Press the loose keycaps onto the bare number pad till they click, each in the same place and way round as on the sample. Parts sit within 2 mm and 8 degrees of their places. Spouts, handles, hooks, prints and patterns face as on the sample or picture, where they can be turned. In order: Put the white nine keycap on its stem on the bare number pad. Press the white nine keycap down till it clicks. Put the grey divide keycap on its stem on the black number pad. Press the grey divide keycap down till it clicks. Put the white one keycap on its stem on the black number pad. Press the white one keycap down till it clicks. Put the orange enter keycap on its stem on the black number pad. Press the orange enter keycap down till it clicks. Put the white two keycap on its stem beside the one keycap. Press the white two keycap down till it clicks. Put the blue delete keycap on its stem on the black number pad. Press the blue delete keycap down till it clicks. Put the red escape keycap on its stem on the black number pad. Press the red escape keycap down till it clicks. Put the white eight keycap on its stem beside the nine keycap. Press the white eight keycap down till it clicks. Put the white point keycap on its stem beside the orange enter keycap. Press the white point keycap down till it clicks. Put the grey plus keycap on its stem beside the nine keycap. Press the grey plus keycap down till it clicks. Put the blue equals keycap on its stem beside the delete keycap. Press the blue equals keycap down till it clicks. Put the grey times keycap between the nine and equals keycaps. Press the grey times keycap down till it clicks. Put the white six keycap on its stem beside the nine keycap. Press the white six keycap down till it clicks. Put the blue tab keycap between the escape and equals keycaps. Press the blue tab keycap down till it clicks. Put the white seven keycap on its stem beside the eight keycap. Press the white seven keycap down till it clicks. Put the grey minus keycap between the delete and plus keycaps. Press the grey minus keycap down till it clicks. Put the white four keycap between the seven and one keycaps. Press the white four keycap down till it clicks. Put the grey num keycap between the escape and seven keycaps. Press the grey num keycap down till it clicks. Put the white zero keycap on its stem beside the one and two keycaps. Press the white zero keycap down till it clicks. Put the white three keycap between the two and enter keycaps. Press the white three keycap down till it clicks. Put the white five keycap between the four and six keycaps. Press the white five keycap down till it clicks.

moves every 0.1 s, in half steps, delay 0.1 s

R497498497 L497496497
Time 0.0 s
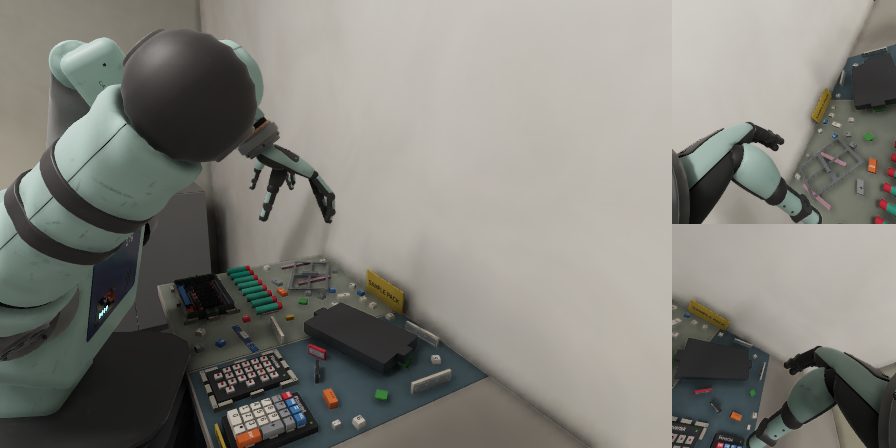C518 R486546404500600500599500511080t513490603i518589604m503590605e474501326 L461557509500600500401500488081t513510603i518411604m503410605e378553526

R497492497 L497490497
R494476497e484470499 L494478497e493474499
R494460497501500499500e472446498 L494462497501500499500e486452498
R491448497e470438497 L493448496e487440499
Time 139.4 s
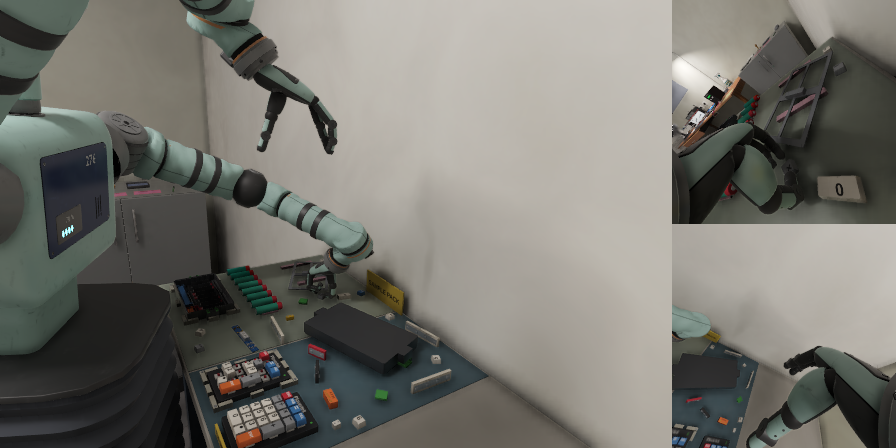C518 R486519404500600500599500511080t513490603i518589604m503590605e460467326 L494623484500600500583500444011t514477591i514444591m505463563e449555492

Li500505500
Li500505500
Lt500502500i500500501
Lt500501499i500501499m500500499
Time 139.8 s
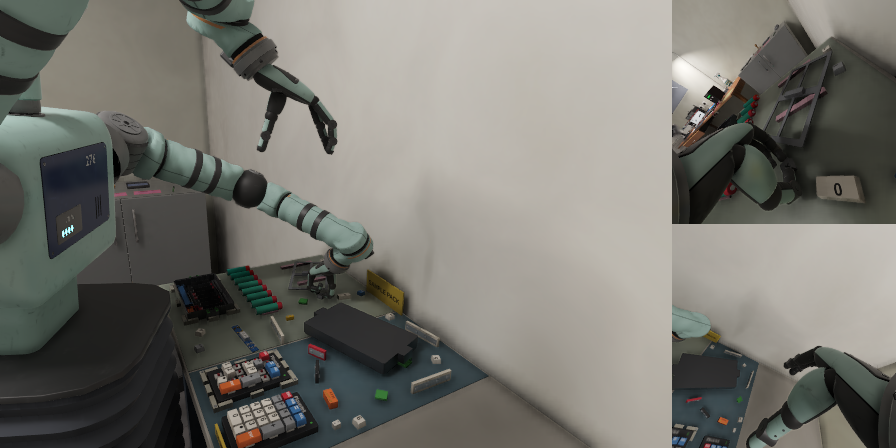C518 R486519404500600500599500511080t513490603i518589604m503590605e460467326 L494624484500600500583500444005t514473591i515449592m505463562e449555492

Lt501498498i501502498m500500497
Lt501498498
Lt501497499i501504499m500500497
Lt500497499m500500497
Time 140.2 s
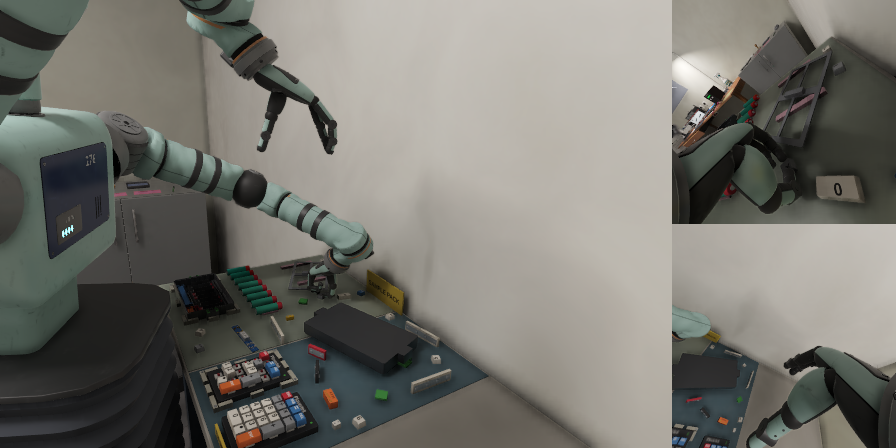C518 R486519404500600500599500511080t513490603i518589604m503590605e460467326 L494624484500600500583500444005t515474590i516449591m505463560e449555492

L499494499
L499482499m500500497
L497466497500498500500t500496499
L497448494i500504498m500500498
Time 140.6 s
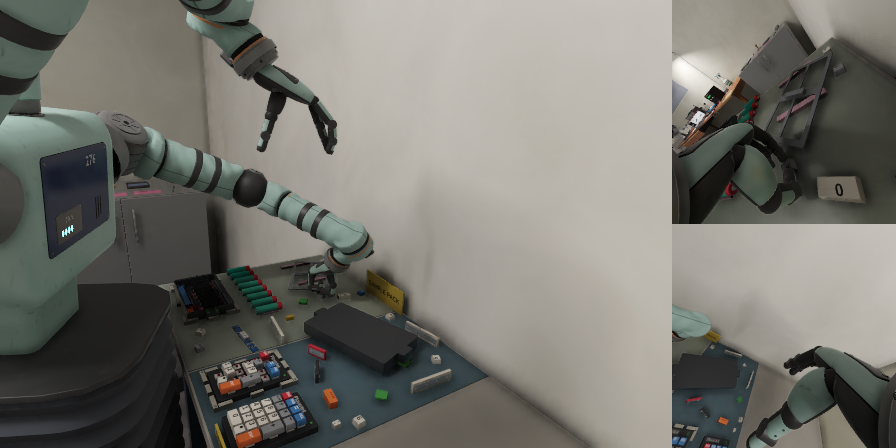C518 R486519404500600500599500511080t513490603i518589604m503590605e460467326 L494621483500600500583500444005t515474590i516450592m506463556e449553493

L494436486500494500500
L488444464500486500500
L481462441500478500500
L475478421500468500500
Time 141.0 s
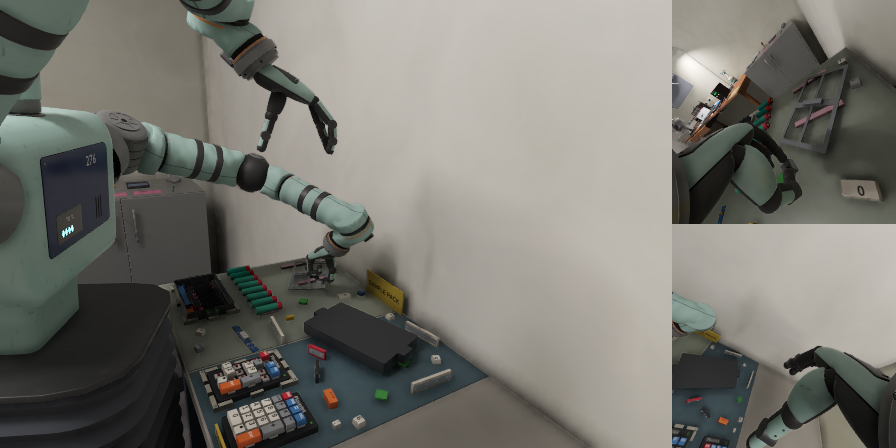C518 R486519404500600500599500511080t513490603i518589604m503590605e460467326 L493610478500600500587500451005t515474590i515450592m506463555e451543495

L469490405500462500500
L469496396499460501500
L467498395499458501500
L466498396497458500500
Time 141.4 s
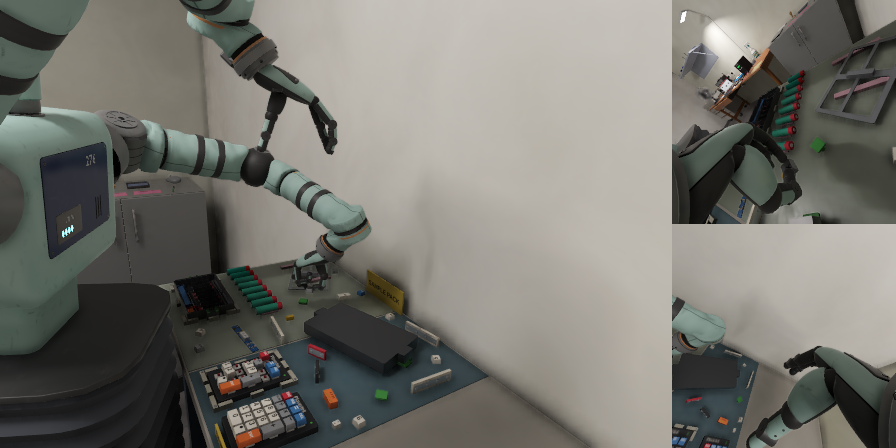C518 R486519404500600500599500511080t513490603i518589604m503590605e460467326 L486609457500600501597500477005t515474590i515450592m506463555e455542490

L466498396497458500500
L466498396500458500500
L466498393500458500500
L467498395497458500500
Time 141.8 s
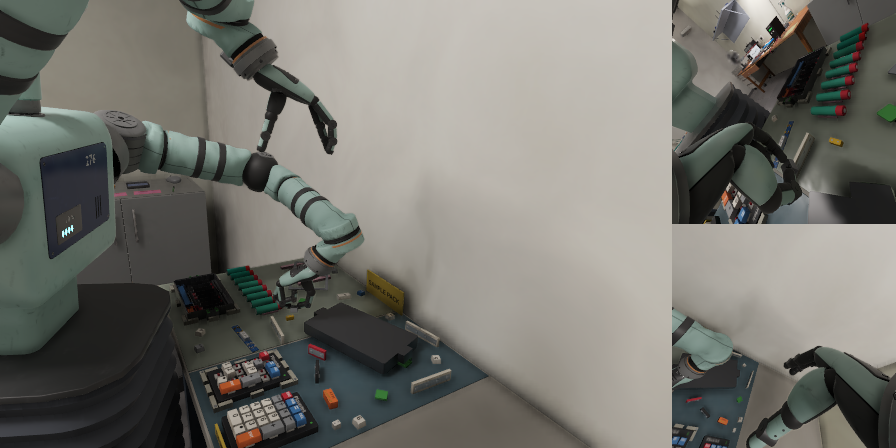C518 R486519404500600500599500511080t513490603i518589604m503590605e460467326 L479609435500600501600500509005t515474590i515450591m506463555e458545485

L467498398497460500500
L467500400499460499500
L471504409499462499500
L477512429497472500500
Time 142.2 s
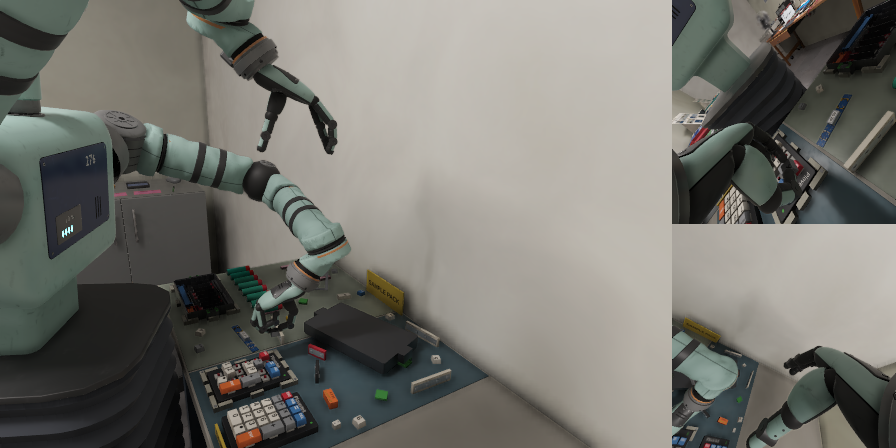C518 R486519403500600500599500511080t513490603i518589604m503590605e460467326 L473609416500600501594499535005t515474590i515450592m506463555e459548480

L484522452497482500500
L492526476499490499500
L496524493
L497514497
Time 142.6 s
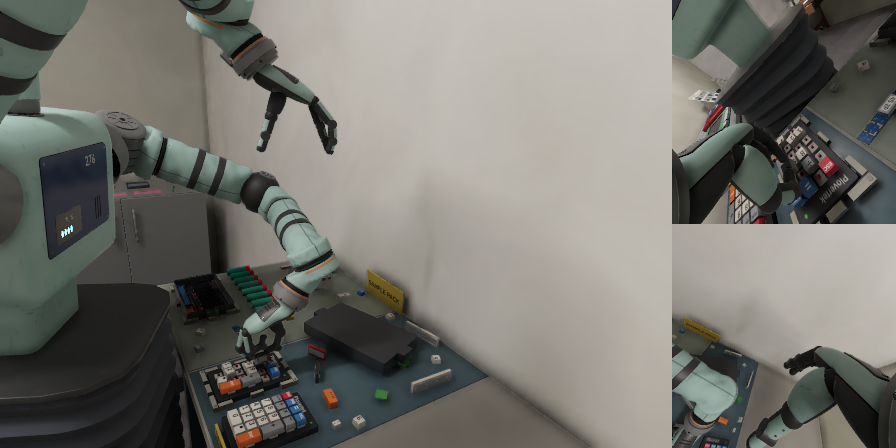C518 R486519403500600500599500511080t513490603i518589604m503590605e460467326 L470614404500600501587500549005t515474590i515450591m506463555e458555475

L497506497
hold
hold
L499496501
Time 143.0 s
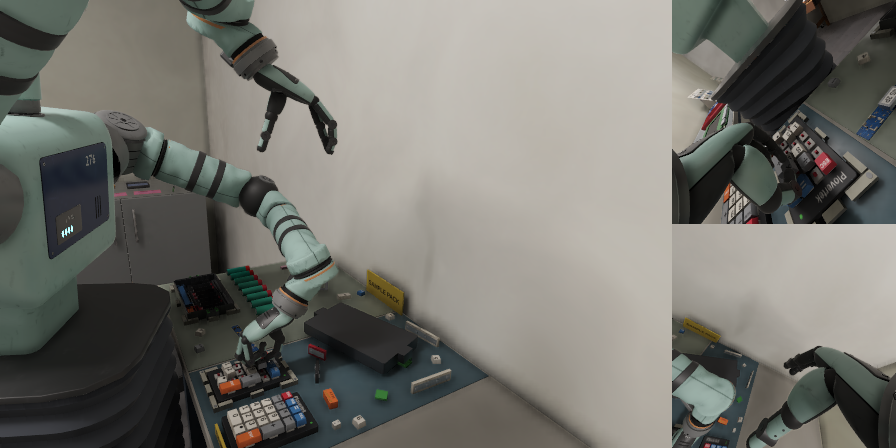C518 R486519403500600500599500511080t513490603i518589604m503590605e460467326 L470616404500600500587500549005t515474590i515450591m506463555e458555475

hold
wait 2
L499500499
L499504499
L499506499
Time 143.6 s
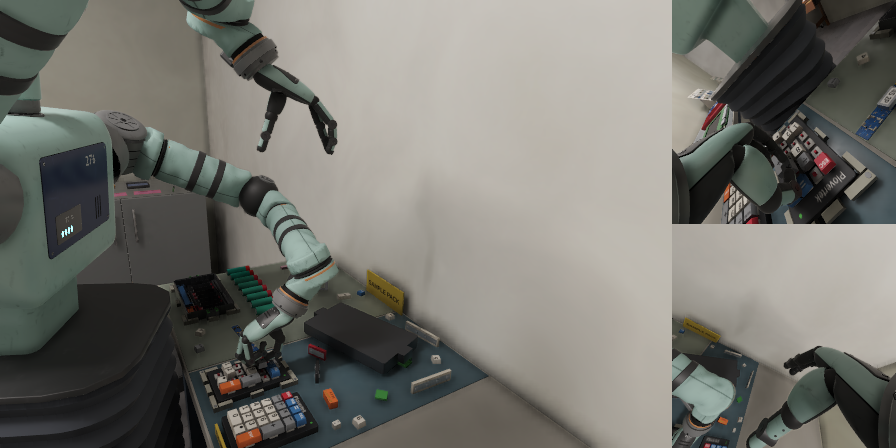C518 R486519403500600500599500511080t513490603i518589604m503590605e460467326 L470616404500600500587500549005t515474590i515450591m506463555e458555475

L499506499
L499504499
L497502500
hold
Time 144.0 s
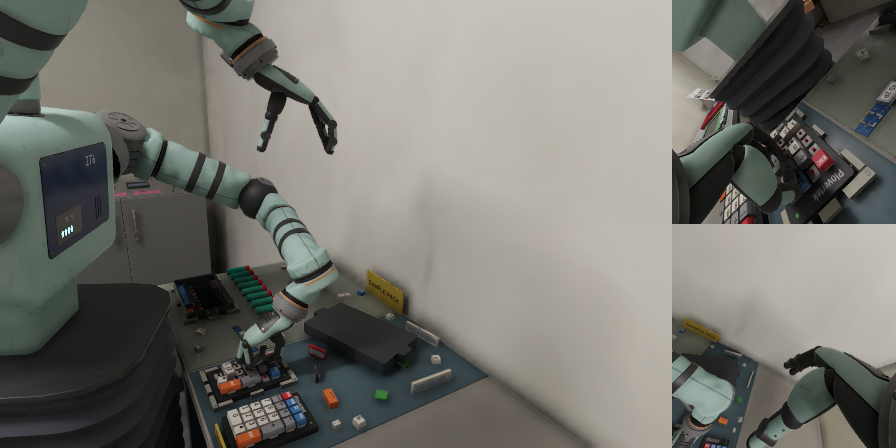C518 R486519403500600500599500511080t513490603i518589604m503590605e460467326 L470618404500600500587500549005t515474590i515450591m506463555e458557474

hold
L499498499503500500500t500497499i501503499m500500499
L499498499504500501500t500499500i500501500
Lt500501500i500499500m500500501
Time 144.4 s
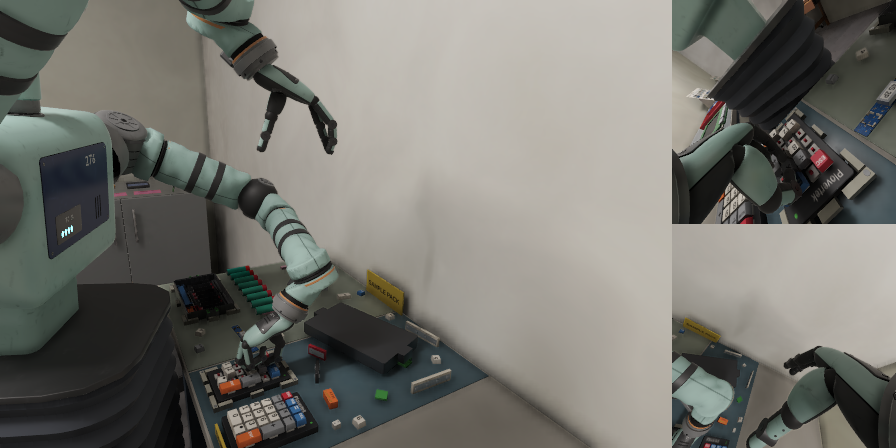C518 R486519403500600500599500511080t513490603i518589604m503590605e460467326 L470618404500600501587499549005t515474590i515450591m506463555e458557474

Lt500502500i500498500m500500501
L497492500t500502500i500497500
L500486500t500503500
L506486503504500498500t500507500i499493500m500500502
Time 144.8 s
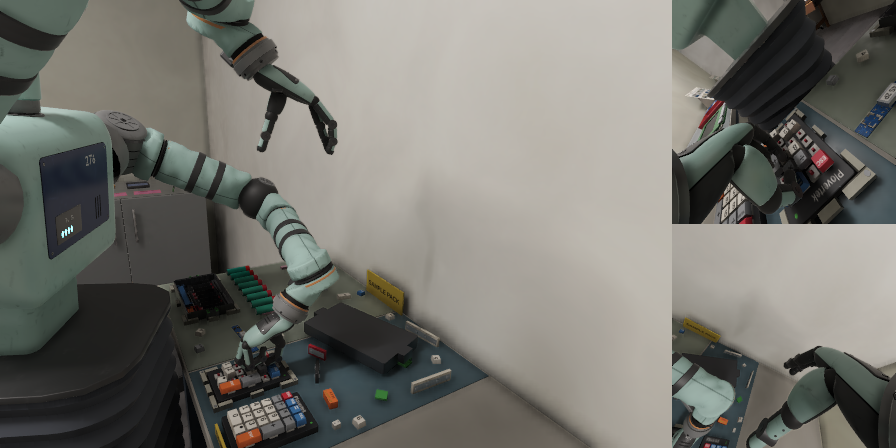C518 R486519403500600500599500511080t513490603i518589604m503590605e460467326 L470618404500600502587499549007t515475590i515448592m506463555e458556473

L510492507508500500500t500505500i499493500m500500505
L516496509516500501500t499503500
L520498511518500501500m500500504
L514500508514500500500m500500503
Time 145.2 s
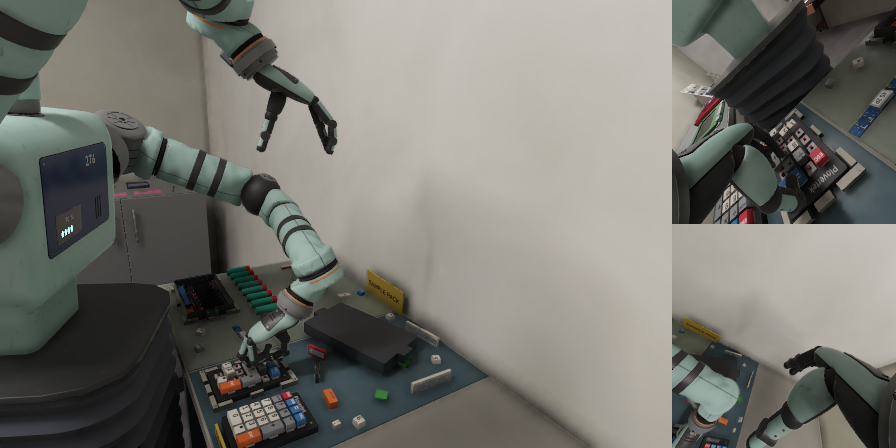C518 R486519403500600500599500511080t513490603i518589604m503590605e460467326 L472616406500600509587496549016t514481591i514441592m506463559e460553471

L506504503
L501510501503500500500
L499514501
L499516501501502499500
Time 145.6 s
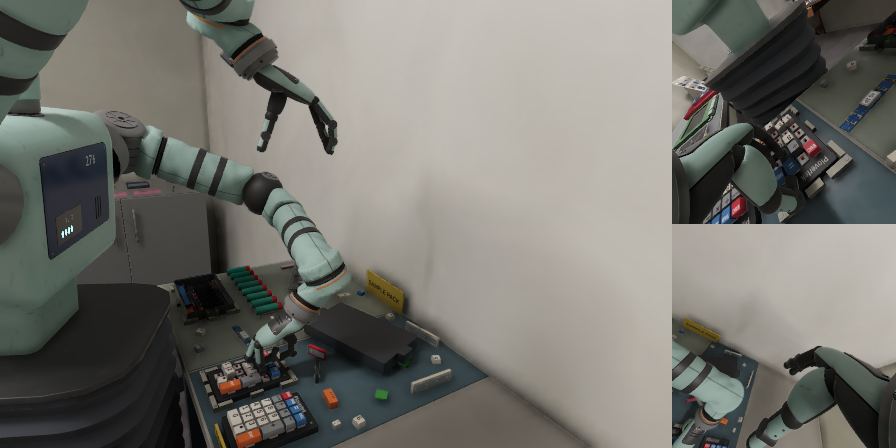C518 R486519403500600500599500511080t513490603i518589604m503590605e460467326 L475618407499599516587493548016t514481590i514441591m506463562e461553468

L500520503501502496500
L502522504i499499503
L503522506i498498505
Li498497506
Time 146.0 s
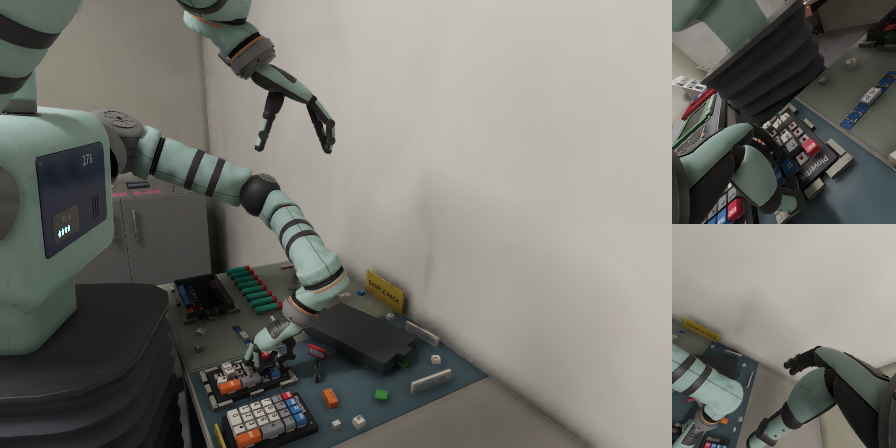C518 R486518403500600500599500511080t513490603i518589604m503590605e460467326 L474619406500599515588493547015t514481590i515442587m506463562e461553467

Li498496507
Li497496508
Li497495509
Li497494509
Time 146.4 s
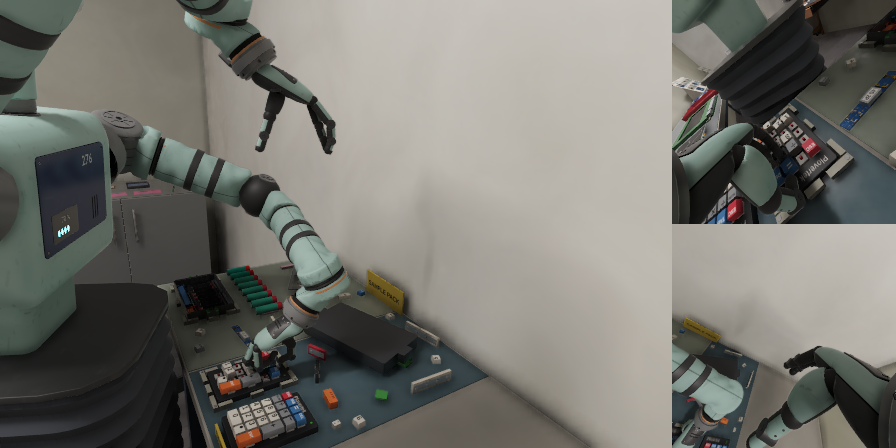C518 R486519403500600500599500511080t513490603i518589604m503590605e460467326 L474619407499599515588494547015t514481590i515442588m506463562e461553467

R504496496 Li497494509
R510496487 Li497493509
R520492464 Li497492508
R532488442 Li497492508
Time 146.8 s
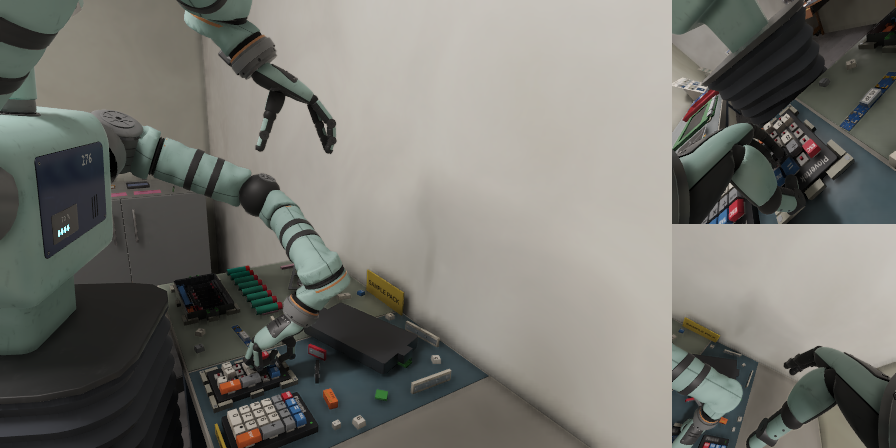C518 R487518401500600500599500511080t513490603i518589604m503590605e460468322 L474619407499599515588494547015t514481590i514443590m506463562e461553467

R540486422
R547484410
R550482407 Li497492507
R551482405 Li497491507
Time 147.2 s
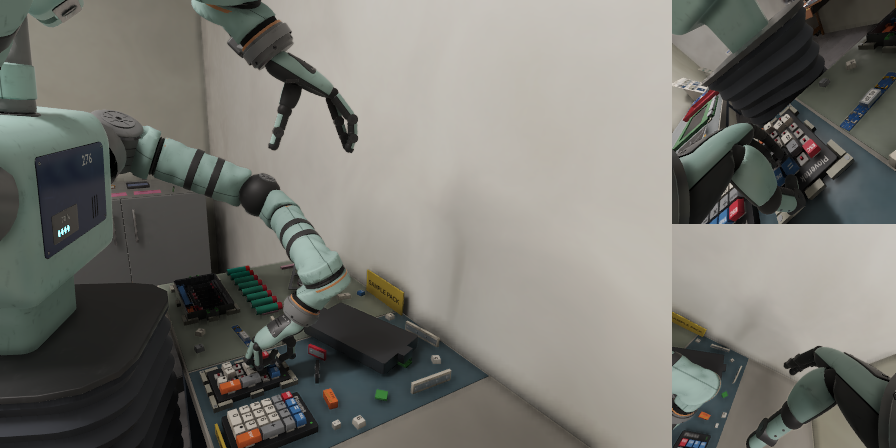C518 R494515386500600501599500512080t513490603i518589604m503590605e458470309 L474619407499599515588494547015t514481590i514442590m506463562e461553467

R551482405
R550482409
R543486422 Li497491507
R535488437
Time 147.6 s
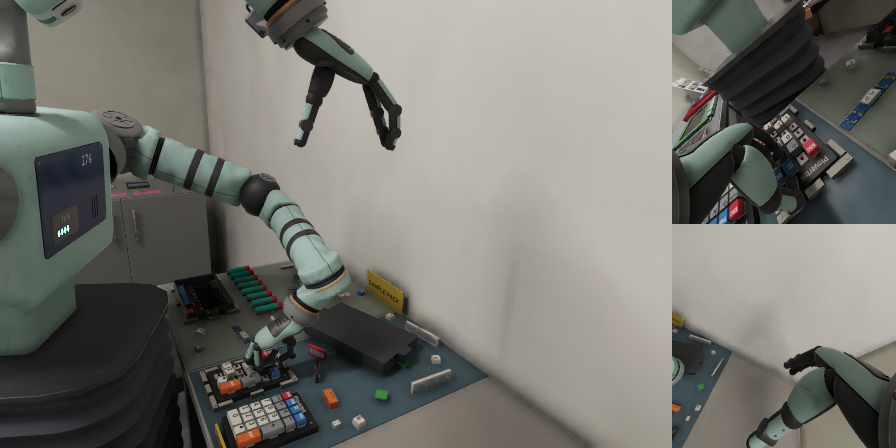C518 R506511362500600501599500512080t513490603i518589604m503590605e451477291 L474619407499599515588494547015t514481590i514442590m506463562e461553467

R523490461 Li496490507
R512496481
R507498496
hold
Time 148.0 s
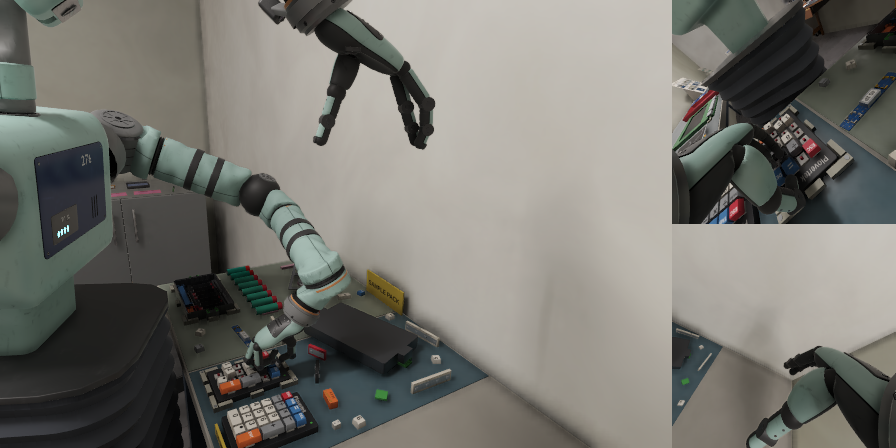C518 R510510354500600500599500511080t513490603i518589604m503590605e449478288 L474619407499599515588494547015t514481590i514442590m506463562e461553467

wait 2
Li496490507
hold
R504498501
Li496489507
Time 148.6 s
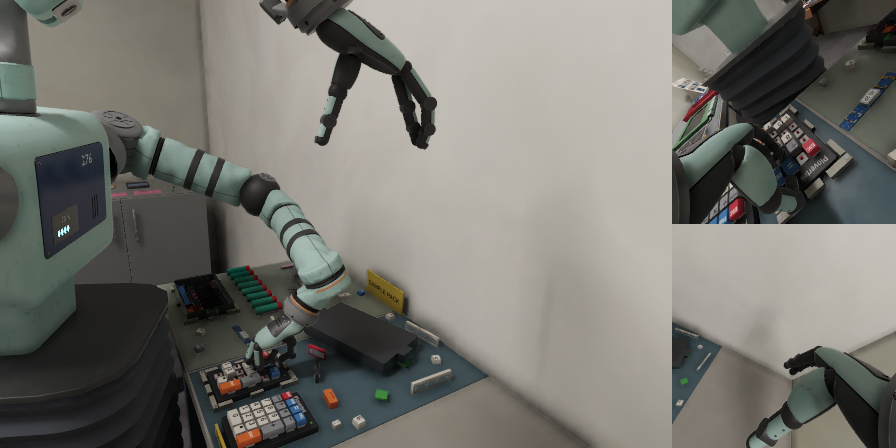C518 R510510355500600500599500511080t513490603i518589604m503590605e449478289 L474619407499599515588494547015t514481590i514442590m506463562e461553467

R503498503
hold
hold
L503512503
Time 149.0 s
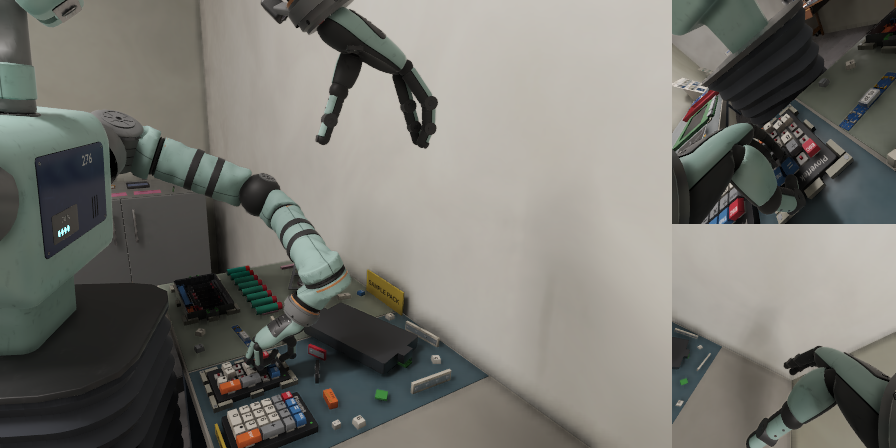C518 R510510355500600500599500511080t513490603i518589604m503590605e450478289 L475619407499599515588494547016t514481590i514441590m506463562e461553467

L503494503504498496500
L501472501i497490506
L501452499501496496500
L510442495500488497500i500503498
